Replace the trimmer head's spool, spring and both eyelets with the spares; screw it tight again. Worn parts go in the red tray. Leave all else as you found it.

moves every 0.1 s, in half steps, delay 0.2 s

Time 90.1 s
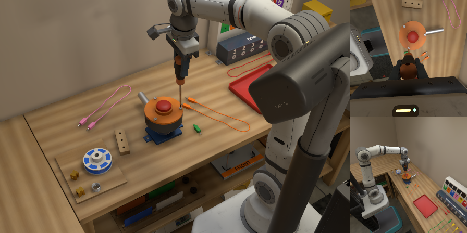C545 R512701495500600500475500597031e566621424

R500512500500516500500
R499508497500460500500
R501506496500416500500
R501506496500390500500
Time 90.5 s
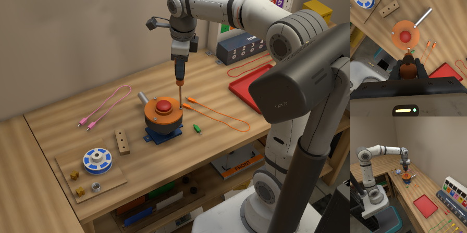C545 R512702496500600500509500600031e566621424

R502506497500382500500
R502506497500380500500
R502506497501378498500
R504506498501378498500
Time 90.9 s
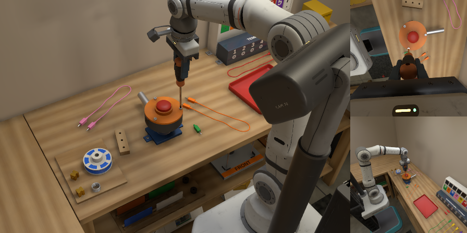C545 R512702495500600500436500577031e567621423

R504506501500380500500
R503506502500380500500
R503506502501378498500
R503506502501378498500
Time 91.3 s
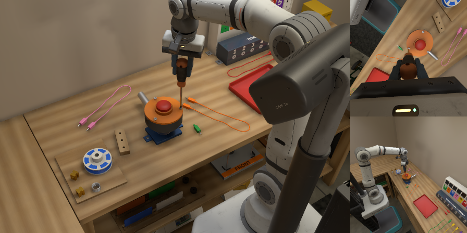C545 R513702494500600500400500501031e567621423

R502506504500380500500
R502506504500380500500
R502506504502378501500
R501506506502378501500
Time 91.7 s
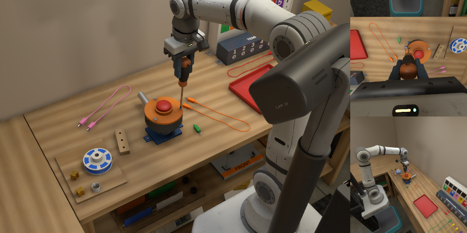C545 R514702495500600500435500424031e567621423

R500506507500380500500
R498506506500380500500
R497506505500378500500
R497506505502378501500
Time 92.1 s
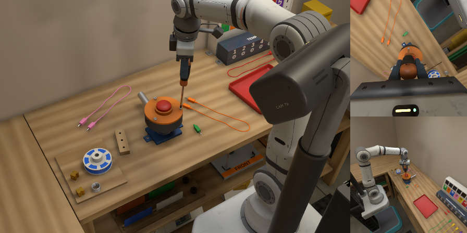C545 R515702496500600500516499401031e567621423

R495506504500380500500
R495506504500384500500
R496506502500394500500
R497506501502432501500
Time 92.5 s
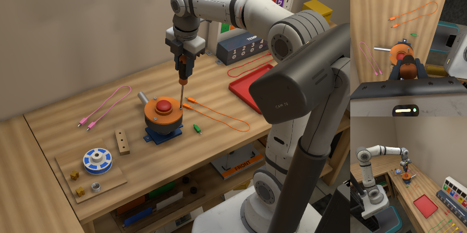C545 R514702497500600500585499448031e566621424

R498506499502472501500
hold
R499506502500498500500
R499504502500498500507
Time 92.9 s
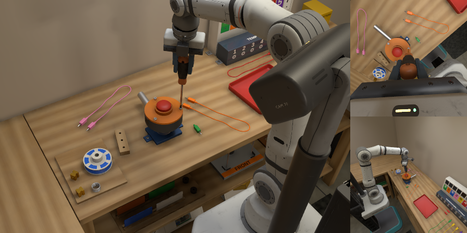C545 R514702497500600500599500485031e567621424

R500498500
R501490503500500500500
R504478515500504500500
R508472534500512500500
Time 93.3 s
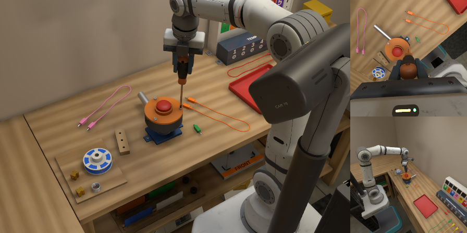C545 R514702497500600500599500486031e567621424

R516482566500522500500
R522496596500532500500
R529504615500538500500
R530508621500540500500
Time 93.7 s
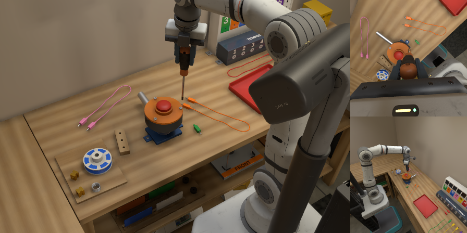C545 R516698507500600500597500474032e563623432

R529508623503540499500
R531508624503540499500
R531508624502540501500
R529508623500540500500
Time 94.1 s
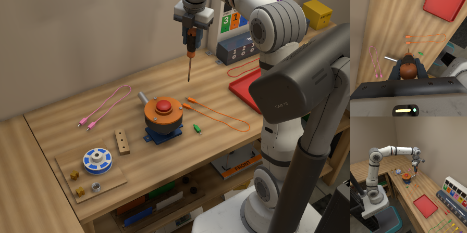C545 R522699532500600500585500447032e559629451

R529510623501540498500
R526514620504540498500
R518526610507534493500
R505542597512526486500
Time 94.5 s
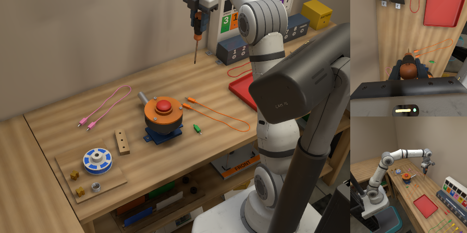C545 R528701559500600499566499424032e557643473

R485562574519514474500
R468576548523504465500
R454574515526500457500
R447570489527500456500
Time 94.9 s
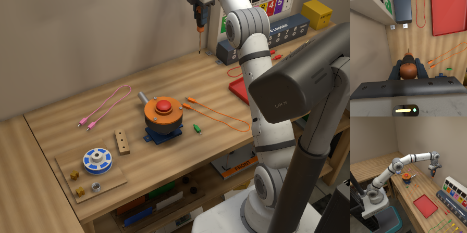C545 R528712578514599508552500415032e549657485

R446564474529498457500
R447564467529498457500
R451568470527498456500
R456572473526498457500
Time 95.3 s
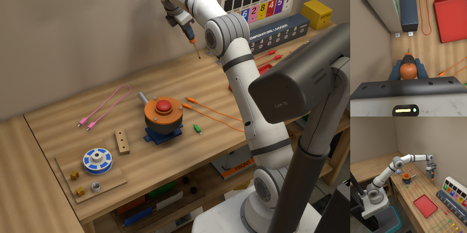C545 R518727576544586527552500415032e535659480

R464568478519500467500
R472558481513500477500
R475556483506500487500
R473560482
